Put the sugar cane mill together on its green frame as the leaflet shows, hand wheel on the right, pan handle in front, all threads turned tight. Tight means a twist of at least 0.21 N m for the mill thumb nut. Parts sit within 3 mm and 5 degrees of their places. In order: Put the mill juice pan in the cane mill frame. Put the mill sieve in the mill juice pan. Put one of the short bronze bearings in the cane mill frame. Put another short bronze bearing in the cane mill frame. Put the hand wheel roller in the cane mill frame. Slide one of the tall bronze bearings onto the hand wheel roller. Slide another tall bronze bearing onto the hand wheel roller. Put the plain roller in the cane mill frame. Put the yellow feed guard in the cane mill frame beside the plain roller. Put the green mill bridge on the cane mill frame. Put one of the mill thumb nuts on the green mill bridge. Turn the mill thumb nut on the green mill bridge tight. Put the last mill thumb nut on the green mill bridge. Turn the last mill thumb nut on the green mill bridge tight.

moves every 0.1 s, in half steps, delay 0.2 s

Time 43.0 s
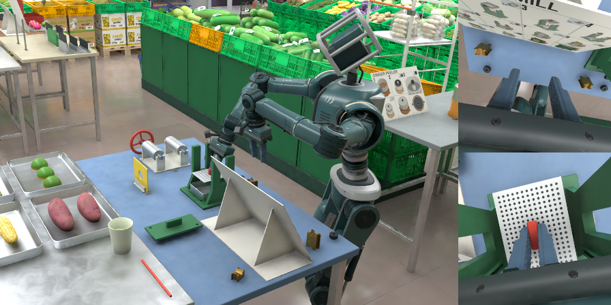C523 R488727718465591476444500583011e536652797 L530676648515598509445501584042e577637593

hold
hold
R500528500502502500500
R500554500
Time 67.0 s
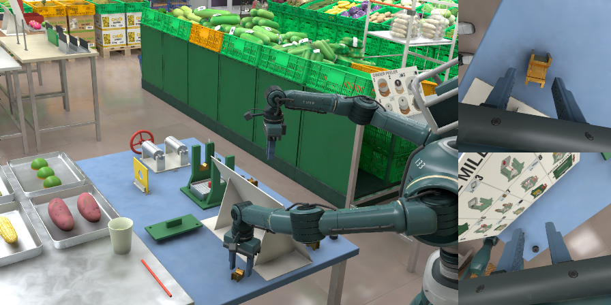C523 R539676650499600500493500600031e614632654 L516747584500600500417500555046e554665525

L500500500500500500467
hold
L500496500
L500476500
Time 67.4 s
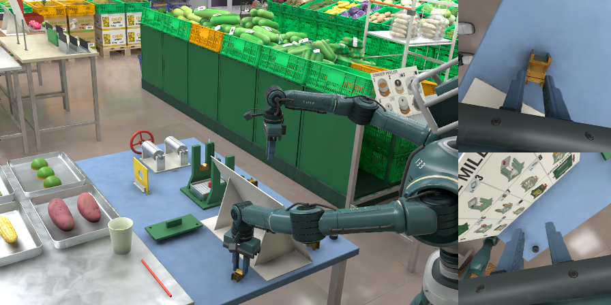C523 R539676650499600500493500600031e614632654 L516747584500600500417500555024e554665525

L500456500
L500466500
L500488500
R500500500
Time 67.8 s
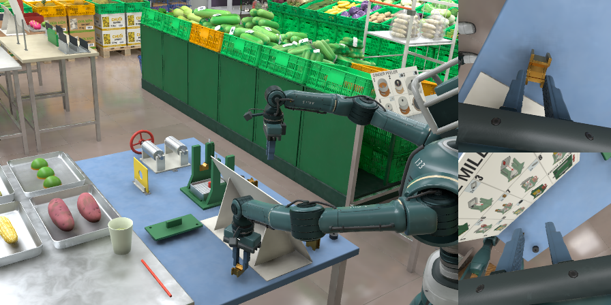C523 R539676650499600500493500600031e614632654 L516741584500600500417500555024e553663523

hold
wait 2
L500450500
L500402500
L500384500
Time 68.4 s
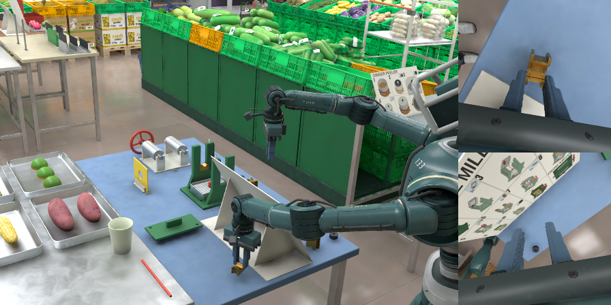C523 R539676650499600500493500600031e614632654 L516741584500600500417500555024e553662523

L500386500
L500386500
L500386500
L500386500
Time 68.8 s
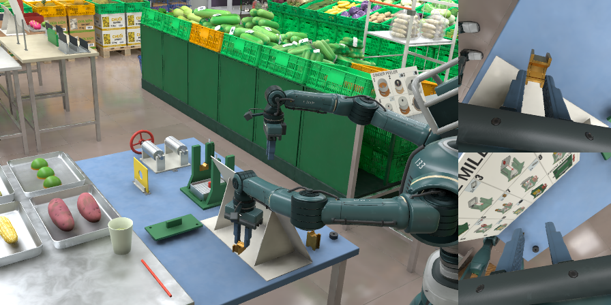C523 R539676650499600500493500600031e614632654 L516718584500600500417500555024e552651519

L500388500
L500388502e508444510
L500388500e510442514
L500386500
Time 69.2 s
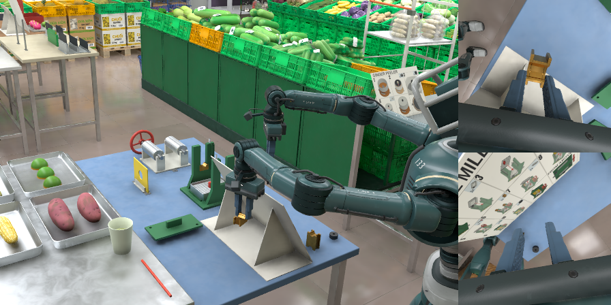C523 R539676650499600500493500600031e614632654 L516693584500600500417500555024e553639518

L500396500
L500436500
L500480500
hold
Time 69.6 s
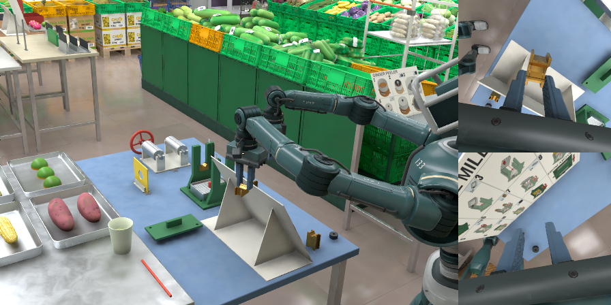C523 R539676650499600500493500600031e614632654 L516668584500600500417500555024e556628521

hold
hold
B499497501
B498493504
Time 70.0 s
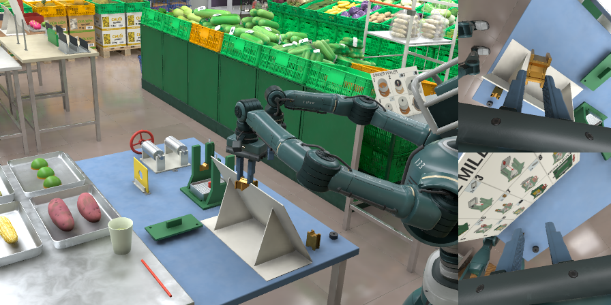C523 R539676650499600500493500600031e614632654 L516666584500600500417500555024e556627522

B497488507
B496484509
B494479511
B493475513
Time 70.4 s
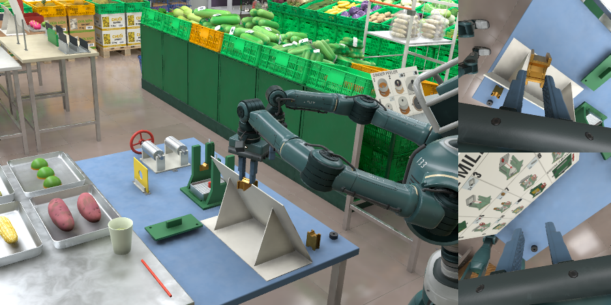C523 R540676651499600500491500600031e615632656 L518666584500600500416500554024e558627523

B493472515
B492470516
B491467518
B491465519
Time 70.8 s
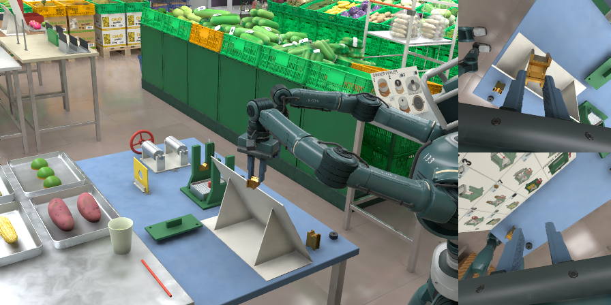C523 R545676654499600500487500599031e619632662 L525666587500600500414500551024e567627527

B491464519
B491464519
B491464520
B491464519
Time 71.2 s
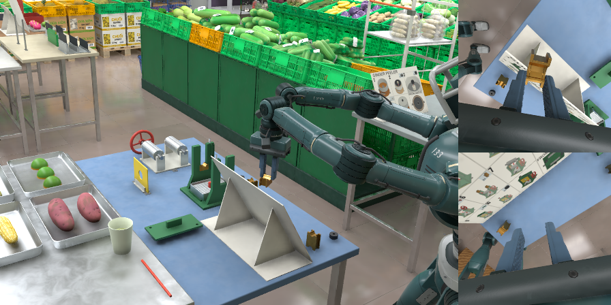C523 R550676659499600500481500598031e623632671 L535666591500600500411500545024e580627533

B491466518
B491468518
B492470516
B493473514
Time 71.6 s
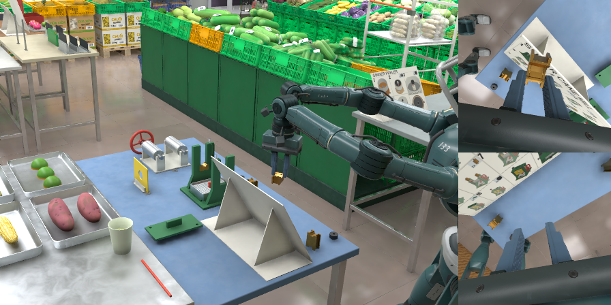C523 R555676665499600500475500597031e628632681 L544666596500600500408500540024e592627541

B494477512
B495481511
B496486508
B497491505
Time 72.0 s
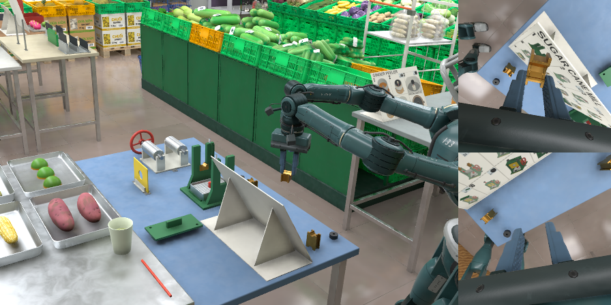C523 R558676669499600500471500596031e630632689 L550666600500600500407500536024e601627547

B499495503
hold
B501499501
B501497501
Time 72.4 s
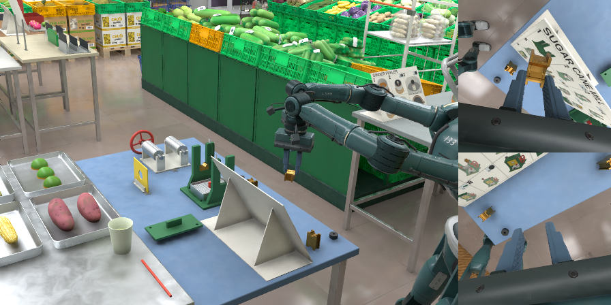C523 R559676670499600500470500595031e631632692 L552666600500600500406500535024e605627549

B501495502
B501493503
B502492504
B503491505
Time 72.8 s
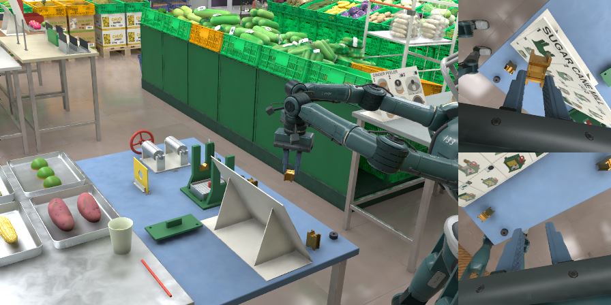C523 R559676671499600500469500595031e631632693 L552666601500600500406500534024e605627550

B504489506
B504488507
B504487507
B505485508
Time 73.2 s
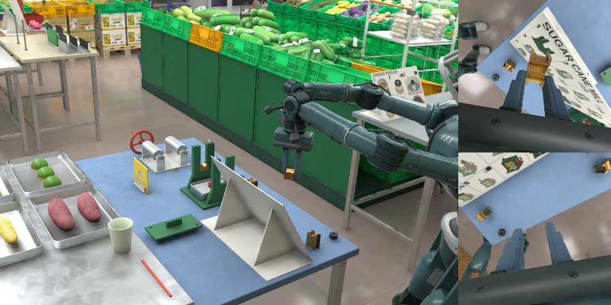C523 R557676673499600500468500595031e629632696 L552666603500600500406500533024e606627553

B506483509
B506482509
B506481510
B506479511
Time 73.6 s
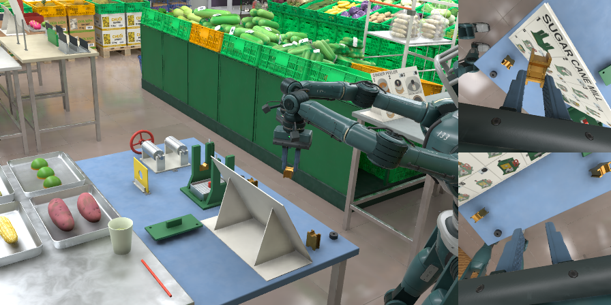C523 R555676676499600500465500594031e627632701 L551666607500600500405500530024e607627557

B507478512
B508477512
B508476513
B508474514
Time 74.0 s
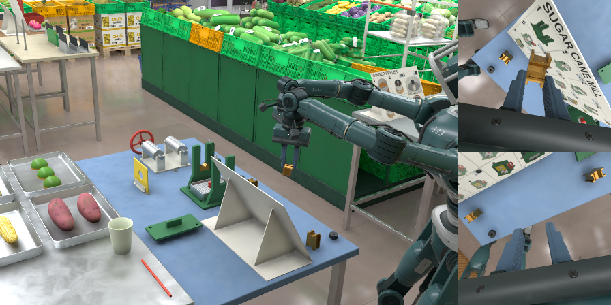C523 R553676681499600500462500593031e623632708 L551666611500600500404500527024e608627564

B509473514
B509472515
B510471515
B510470516
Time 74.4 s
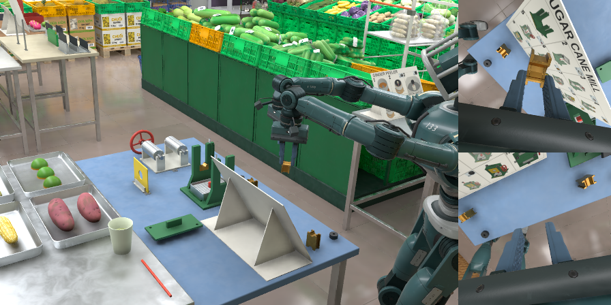C523 R549676687499600500458500591031e618632716 L550666617500600500403500523024e609627571

B510469517
B510468517
B511467517
B512467518
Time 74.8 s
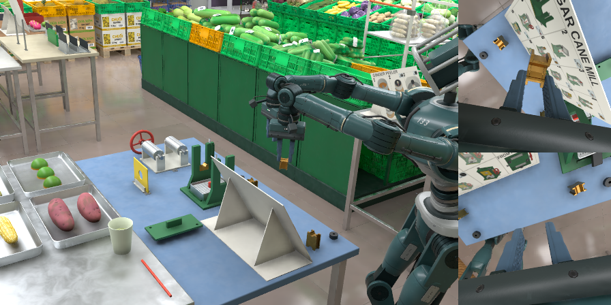C523 R544676693499600500454500589031e612632726 L549666623500600500402500518024e610627581

B512466519
B512465519
B512464519
B512463519
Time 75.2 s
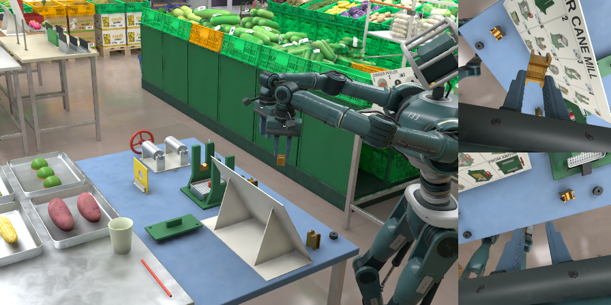C523 R538676700499600500449500586031e604632736 L547666630500600500401500512024e610627591

B512462520
B513462520
B513462521
B513461521
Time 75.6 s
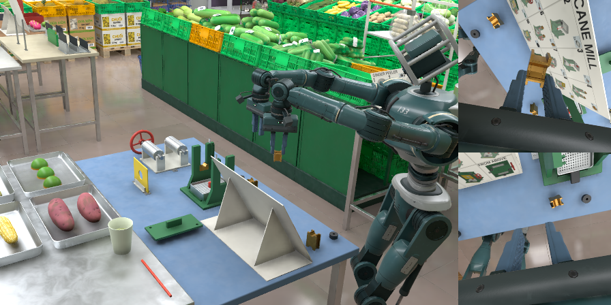C523 R531676707499600500444500583031e595632747 L544666638500600500400500506024e610627603

B513461521
B513461521
B513460521
B513460521
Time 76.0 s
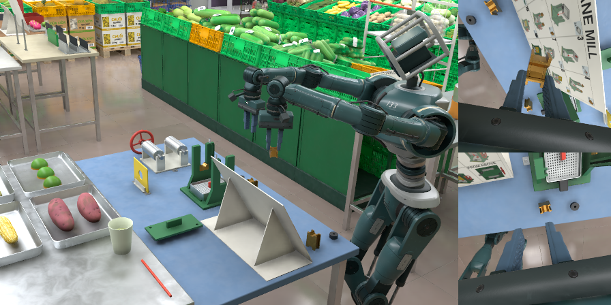C523 R524676714499600499438500579031e585632758 L541666646500600500400500500024e609627615

B513460521
B514460521
B514460521
B514460522
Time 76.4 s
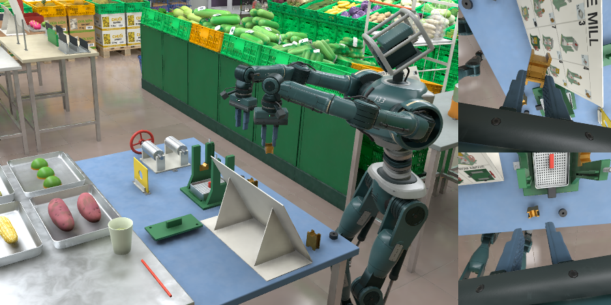C523 R515676720499600499433500575031e574632769 L537666654500600500400500493024e607627627

B513460522
B513461521
B513461520
B513461520
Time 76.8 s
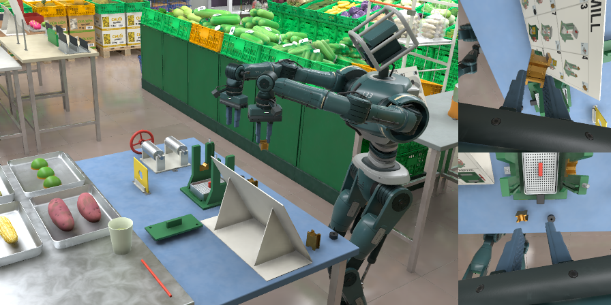C523 R507676726499600499428500570031e561632778 L533666662500600500401500486024e604627640

B513461521
B513461521
B513462521
B513463520
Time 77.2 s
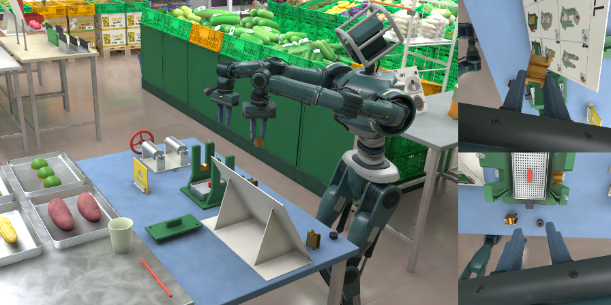C523 R498676732499600499424500565031e549632787 L528666669500600500402500480024e601627652

B513463520
B512463519
B511464519
B511465519
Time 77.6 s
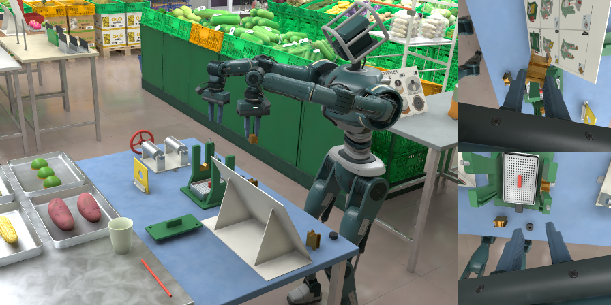C523 R489676736499600499420500560031e537632795 L523666675500600500403500474024e597627663

B512466518
B512466518
B511467518
B510469517
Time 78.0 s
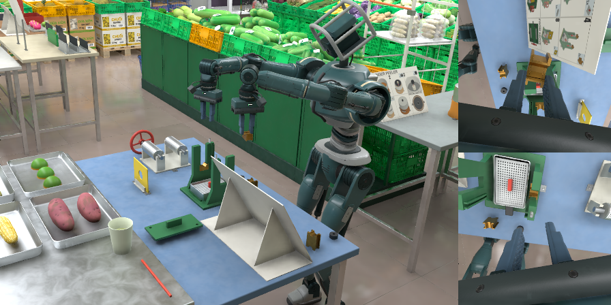C523 R481676740499600499417500556031e525632801 L519666681500600500405500469024e593627673

B510469516
B510471515
B510471515
B509473515
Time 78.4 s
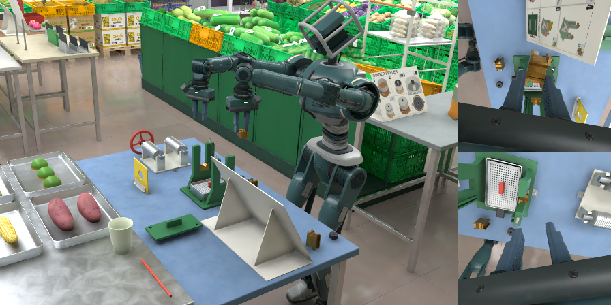C523 R473676743499600499414500551031e514632806 L514666686500600500407500464024e588627682

B508474514
B508475513
B508476513
B508477512
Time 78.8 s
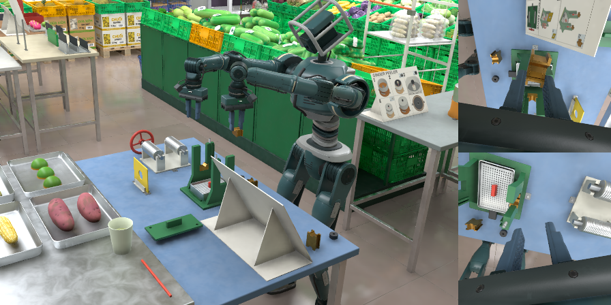C523 R466676745499600499412500547031e504632810 L510666690500600500409500460024e584627689

B507479511
B506480511
B506481510
B506482509
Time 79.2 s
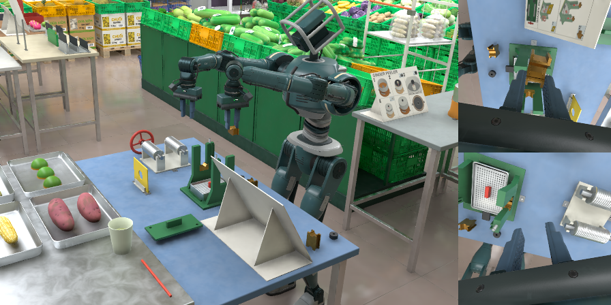C523 R460676746499600499410500544031e495632813 L506666693500600500410500456024e580627695

B505484509
B504486508
B504487507
B504488506
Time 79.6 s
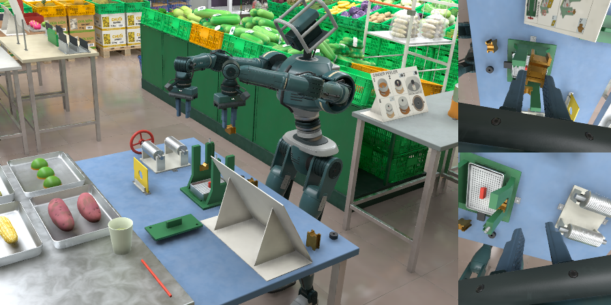C523 R456676748499600499409500541031e489632815 L503666696500600500411500454024e577627700

B503490505
B503492504
B502493504
B502494503
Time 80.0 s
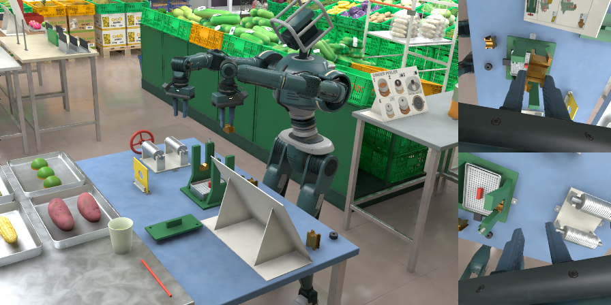C523 R453676748499600499408500540031e485632817 L501666697500600500412500452024e575627703

B501496502
B501498501
hold
hold
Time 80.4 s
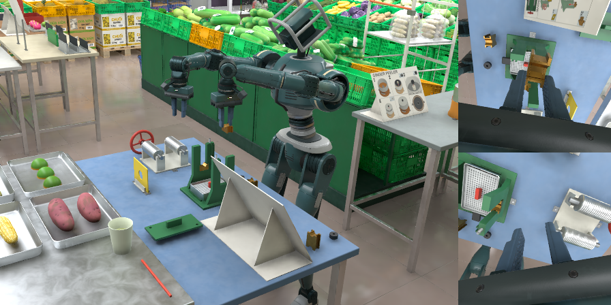C523 R452676749499600499408500539031e483632817 L500666698500600500413500451024e574627705

hold
hold
L502512504500520500500
L502524508500542500500
L502528508500548500500
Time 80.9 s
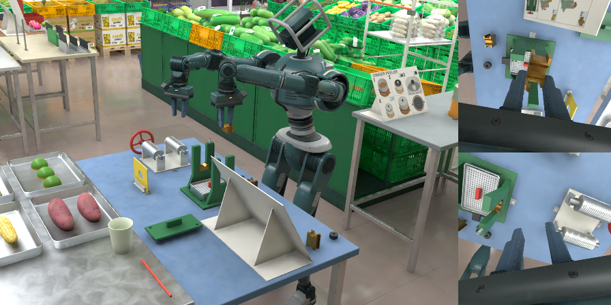C523 R452676748499600499408500539031e482632817 L500666698500600500413500451024e574627705

L502528508500548500500
L502526510500548500500
L502526510500548500500
L502526510498548500500
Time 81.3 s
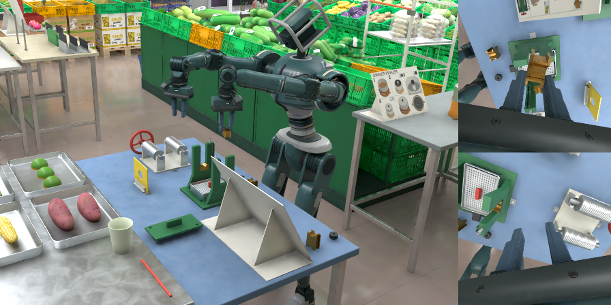C523 R452676748499600499408500539031e482632817 L501672699500600500401500483024e575630703

L502528510498548500500
L502528508500548500500
L502526508500548500500
L502526508500548500500
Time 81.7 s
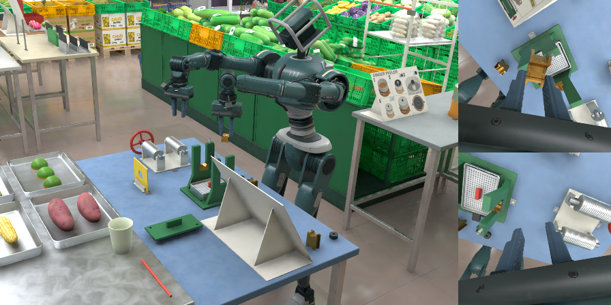C523 R452676748499600499408500539031e482632817 L501678702500600500402500521024e576633701

L504528510500548498500
L504526510500548500500
L502526508500548500500
L502528508498548500500
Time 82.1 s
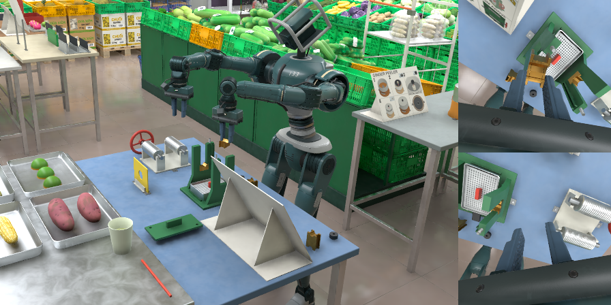C523 R452676748499600499408500539031e482632817 L502684704501600500416501555024e576636700

L502526508498544500500
L502516506500528500500
L500504502
hold
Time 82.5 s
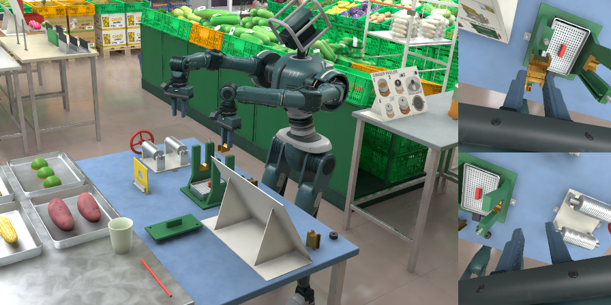C523 R452676748499600499408500539031e482632817 L502690705501600499441501581024e577639700

hold
L496514502
L494528504
L496528502500500498500
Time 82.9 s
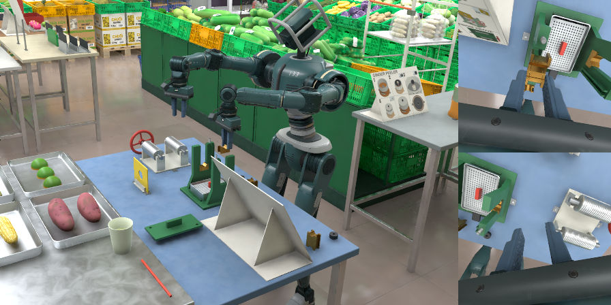C523 R452676748499600499408500539031e482632817 L502691706500600500445500583024e577640699

L498520500
L500510500
L500506502
L502502498
